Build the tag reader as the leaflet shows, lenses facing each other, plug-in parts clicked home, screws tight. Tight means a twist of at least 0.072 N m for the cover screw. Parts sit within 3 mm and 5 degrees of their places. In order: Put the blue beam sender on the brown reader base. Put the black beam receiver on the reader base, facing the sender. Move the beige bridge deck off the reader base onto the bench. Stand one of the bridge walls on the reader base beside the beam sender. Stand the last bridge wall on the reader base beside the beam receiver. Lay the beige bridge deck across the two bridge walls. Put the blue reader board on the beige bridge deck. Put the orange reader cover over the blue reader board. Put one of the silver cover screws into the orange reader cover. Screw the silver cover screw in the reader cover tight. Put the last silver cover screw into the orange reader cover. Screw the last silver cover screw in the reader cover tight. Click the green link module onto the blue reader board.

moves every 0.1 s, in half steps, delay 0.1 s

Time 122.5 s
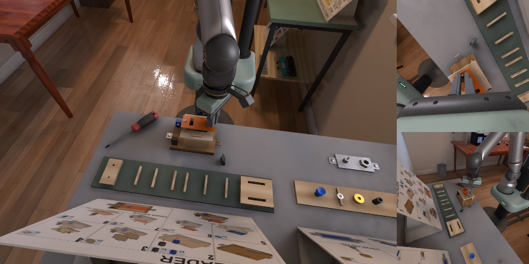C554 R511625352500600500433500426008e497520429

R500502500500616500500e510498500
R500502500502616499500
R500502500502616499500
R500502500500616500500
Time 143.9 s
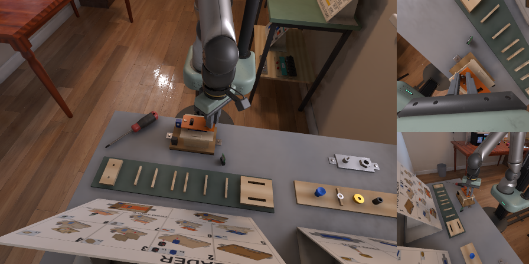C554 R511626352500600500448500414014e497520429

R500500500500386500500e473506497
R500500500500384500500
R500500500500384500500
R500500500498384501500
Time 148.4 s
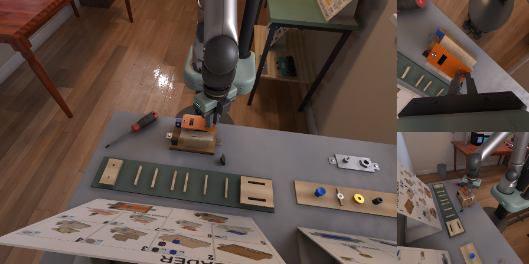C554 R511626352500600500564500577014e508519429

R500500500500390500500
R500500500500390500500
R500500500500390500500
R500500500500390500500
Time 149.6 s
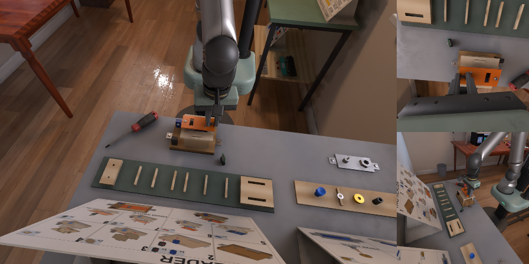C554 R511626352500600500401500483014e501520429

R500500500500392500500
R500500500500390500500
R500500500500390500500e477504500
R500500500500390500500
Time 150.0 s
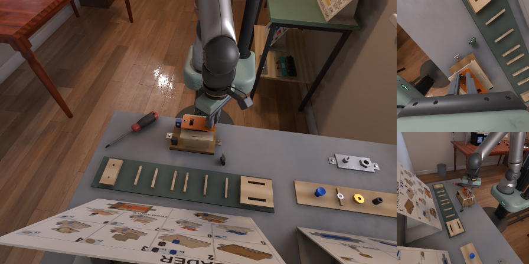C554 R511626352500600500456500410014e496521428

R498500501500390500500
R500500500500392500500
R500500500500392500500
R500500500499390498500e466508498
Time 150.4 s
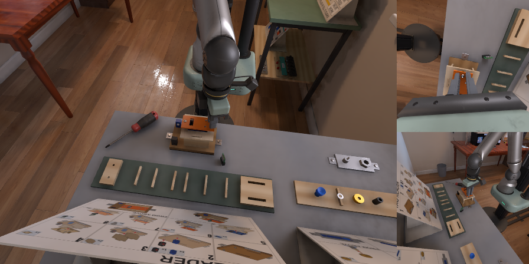C554 R511626352500600500528501404014e493522428

R500500500499398498500
R500500500500438500500
R500502500500486500486
R500500500500544500500
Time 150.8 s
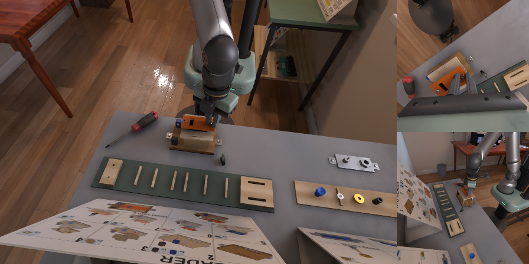C554 R511626352500600500583500444014e486523427

R500500500500590500500
R500500500500608500500
R500500500500610500500
R500500500500608500500
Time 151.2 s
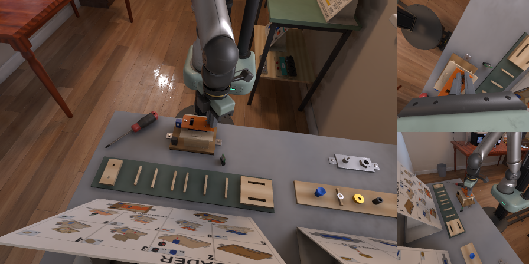C554 R511626352500600500541500409007e491522428

R500500500500610500500
R500500500501610502500
R500500500501608502500
R500500500500608500500
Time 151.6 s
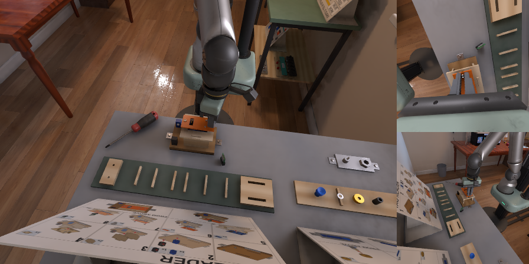C554 R511626352500600500459500409007e497520428

R500500500500610500500
R500500500500610500500
R500500500500610500500
R500500500500610500500e506500501
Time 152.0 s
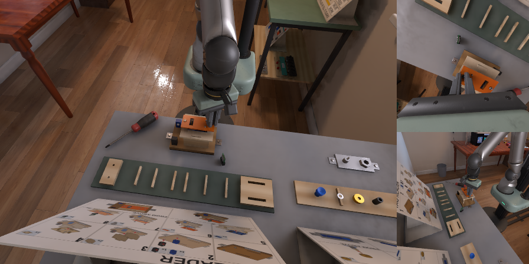C554 R511626352500600500405500470007e501520429

R500500500500610500500
R500500500500608500500
R500500500500610500500
R500500500500610500500
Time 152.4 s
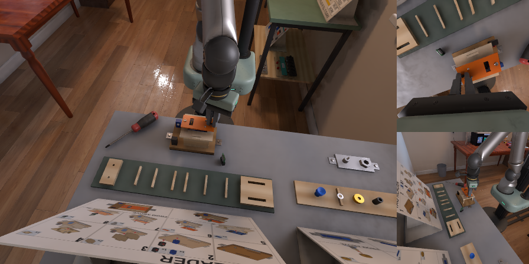C554 R511626352500600500414500551007e503520429

R500500500500610500500
R500500500500610500500
R500500500500610500500
R500500500500610500500
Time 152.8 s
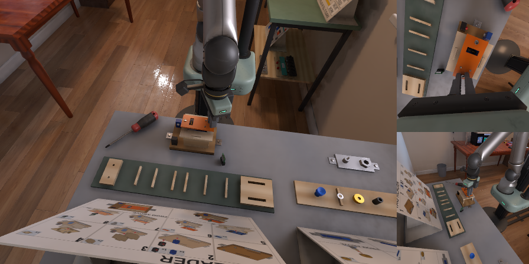C554 R511626352500600500482500598008e506519429

R500500500500610500500
R498500501500610500500
R498500501500610500500
R500500500501610502500
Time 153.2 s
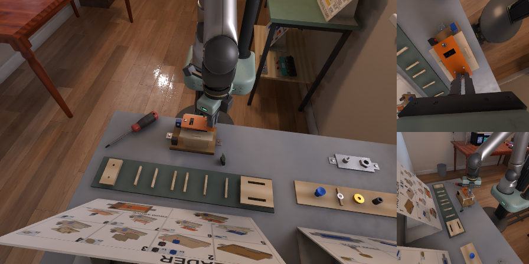C554 R511626352500600500561500579007e508519429

R500500500501602502500
R500500500500564500500
hold
R500500500500504500500
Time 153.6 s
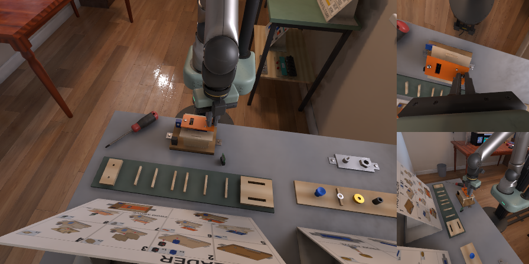C554 R511626352500600500598500521008e510519429

hold
hold
R500502500500500500510
R500502500500500500506
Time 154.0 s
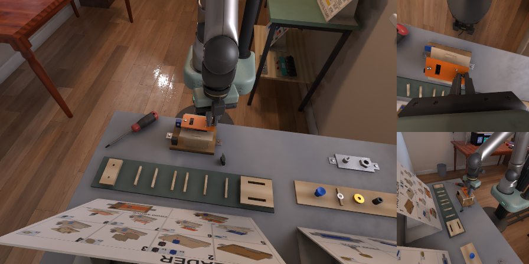C554 R511626352500600500598500520018e510519429

R500500500
hold
R500494500
R502484499500498500500
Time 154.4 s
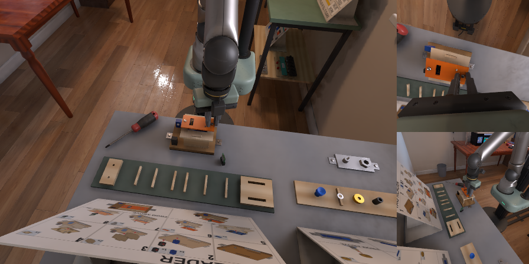C554 R511625352500600500598500520014e510519429

R502478496500482500500
R504476489500454500500
R506480485500434500510
R508488484500426500500
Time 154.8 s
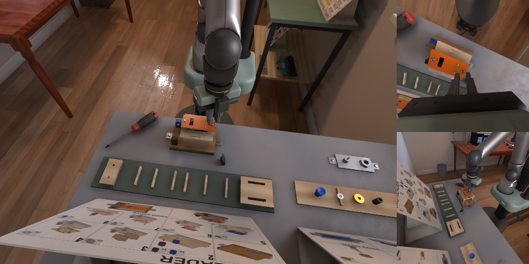C554 R511621351500600500590500543019e510519430

R508498484500424500500e488504487
R510502483500422500500
R508504484500424500500
R510504483500424500500
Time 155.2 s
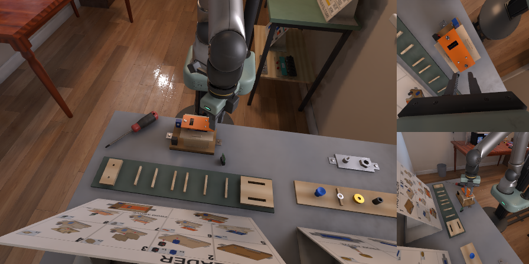C554 R513620347500600500551500586024e508520427

R507504482500422500500
R508504484500422500500
R508504484500424500500
R508504484500424500500
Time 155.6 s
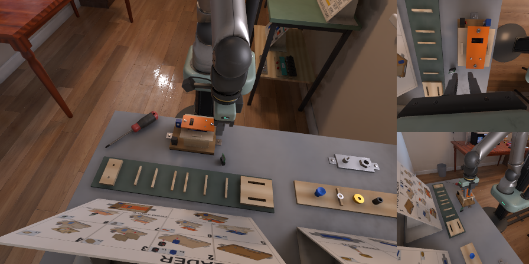C554 R515621343500600500494500600024e507521424

R508506484500422500500
R508504484500422500500
R510504483502424499500
R508504484500424500500e481510482
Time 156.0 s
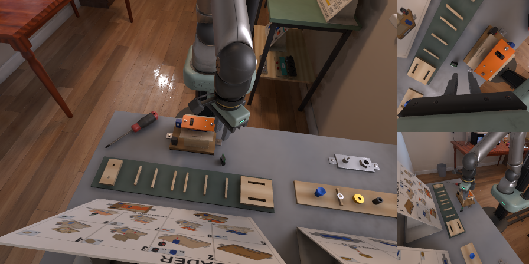C554 R517622339500600500433500574024e504524419

R507504482499422498500
R507506482500422500500
R510508483500424500500
R510512483500424500500
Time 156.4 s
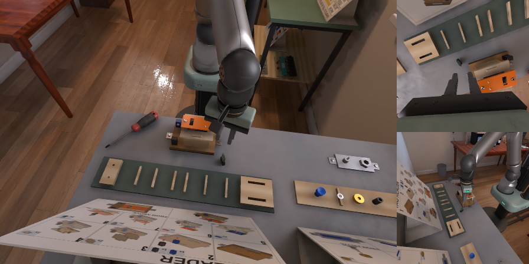C554 R519623336500600500405500531024e501525416

R506522485500432500500
R506536488500446500500
R504542492500464500500
R500544497500484500500
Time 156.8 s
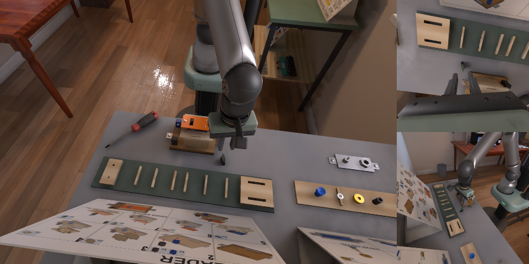C554 R520629333500600500401500484024e498529411

R500536500
R500524500
R500514500
hold
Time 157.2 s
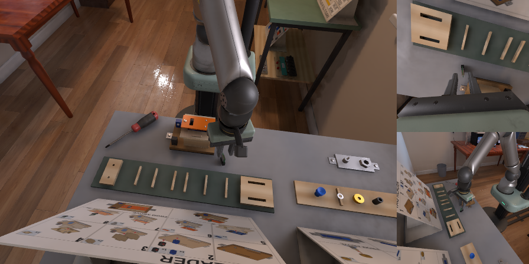C554 R520636333500600500402500480024e497531407

hold
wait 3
R501504502
R501508502
R500516500
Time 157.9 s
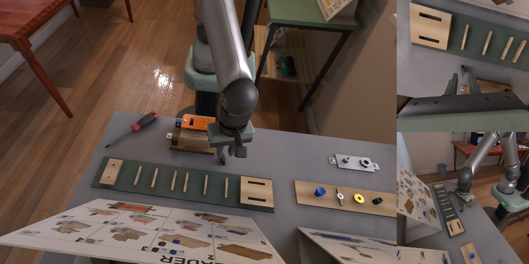C554 R520637333500600500402500480024e497532406

R500522500
R500526500
R501526502
R500518500
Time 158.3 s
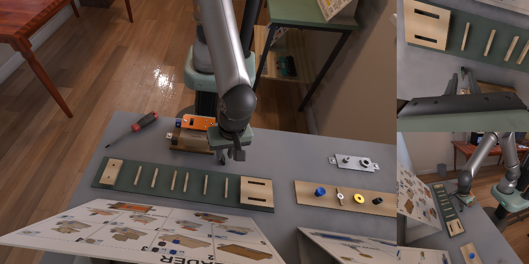C554 R521642333500600500402500480024e497533404

R500510500
hold
R498502501
R497500500500502500476
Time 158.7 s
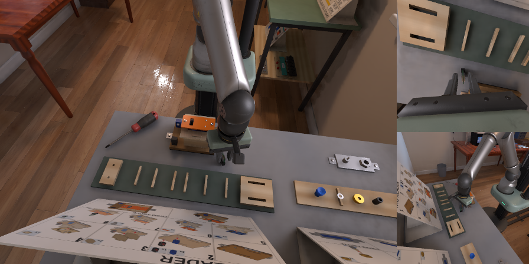C554 R521644333500600500402500480024e497534403

hold
hold
hold
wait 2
R500490500
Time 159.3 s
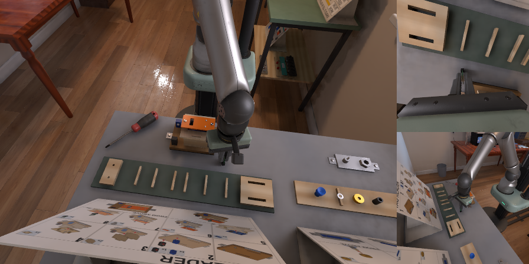C554 R520644333500600500402500481007e497534403

R501476502e494494512
R501456502
R500442500
R502432499
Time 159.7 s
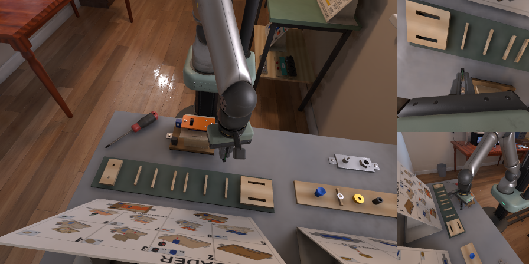C554 R520637333500600500402500481007e496532406

R498428501
R485432514500504500500
R467438527500512500500
R446456545500520500500
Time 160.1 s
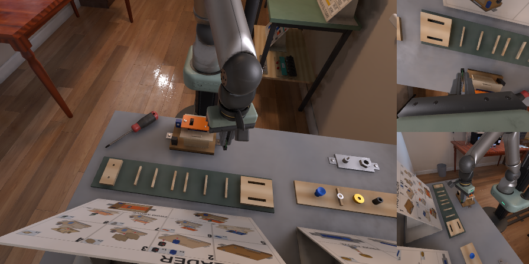C554 R518622335500600500401500484007e498527414

R430474560500526500500
R423482567502528499500
R426486565502526499500
R443504550501522502500
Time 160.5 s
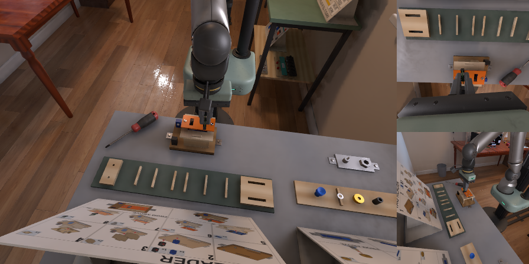C554 R501615350501600500400501505007e499519432

R461524534501516502500
R479526516
R494518505
R502510499
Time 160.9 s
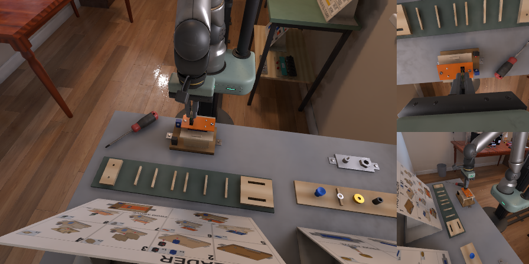C554 R495619354500600500401500513007e499518434

hold
R500500500
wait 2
R500502500
R500504500
R500508500
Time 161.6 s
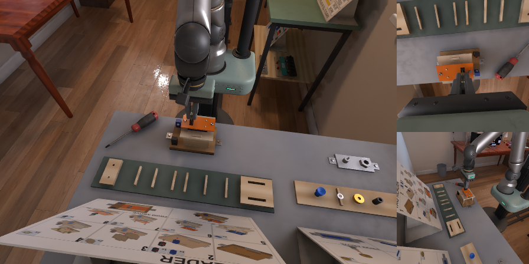C554 R495621354500600500401500512007e499519434

R500510500
R500512500
R500514500
R500518500
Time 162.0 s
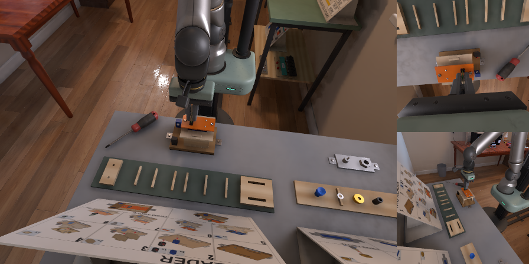C554 R495623354500600500401500512007e498519433

R500522500
R500522500
R501518502
hold
hold
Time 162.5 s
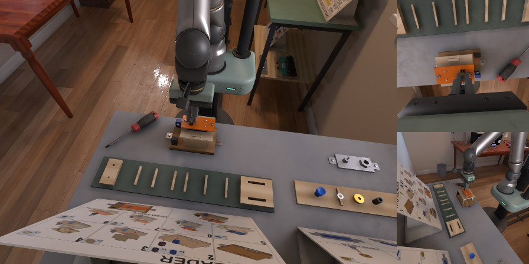C554 R495624354500600500401500512007e498519432

hold
R500508500
R500500500
hold
R500500500500500500511
hold
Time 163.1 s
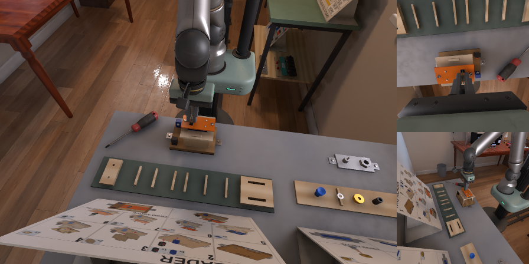C554 R495624354500600500401500512007e498519432

hold
hold
R500498500
R500492500
R500484500
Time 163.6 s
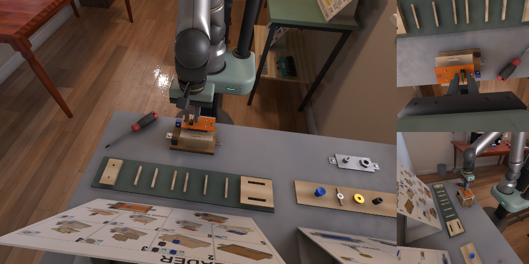C554 R495623354500600500401500512018e498519432

R500470500
R498454501
R494442505
R486438508
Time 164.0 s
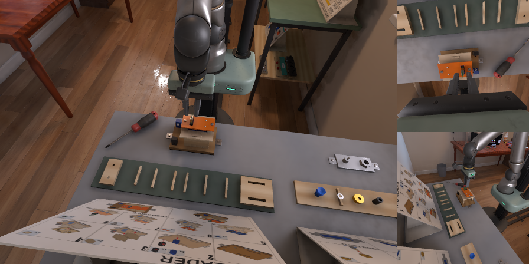C554 R495615355500600500401500512018e500518435

R478438511
R475444513
R481460512
R488474507
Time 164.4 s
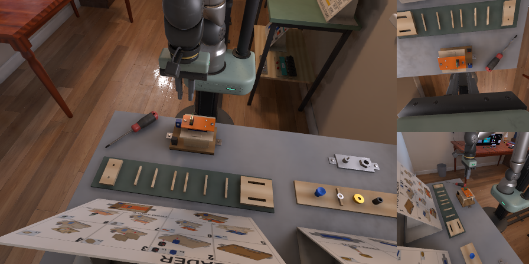C554 R491602357500600500401500512018e503516442

hold
hold
R500500500
hold
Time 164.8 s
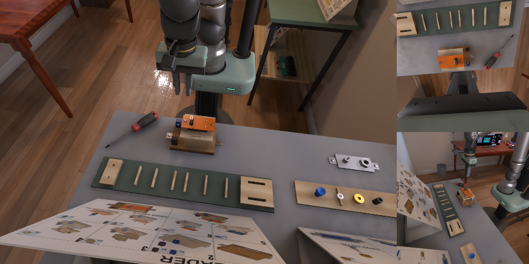C554 R489600358500600500401500512018e504516443

hold
hold
hold
hold
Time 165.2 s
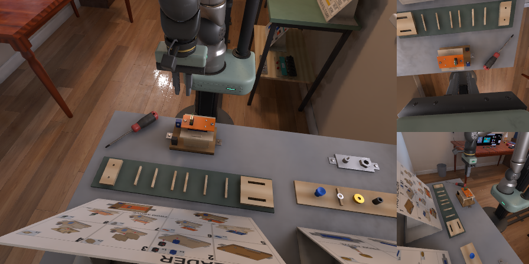C554 R489600358500600500401500512018e504516443

hold
